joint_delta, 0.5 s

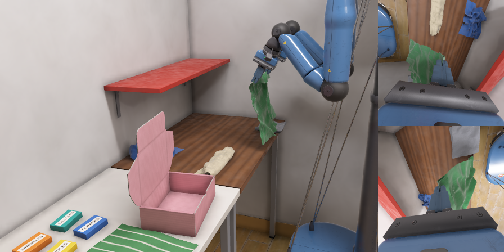R joints -23 -9 145 -11 -109 -73, 398 -129 343, 47 0 -88, -88 0 -47, 2. L joints -26 -8 144 -12 -110 -71, 398 113 343, 46 0 -89, 89 0 46, 2. Torso joints 841. Base. Camera -3 1627 642, 42 -86 -31, -91 -42 -5

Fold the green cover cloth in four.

R500499501499501500500 L499499501499501500498 B499500500
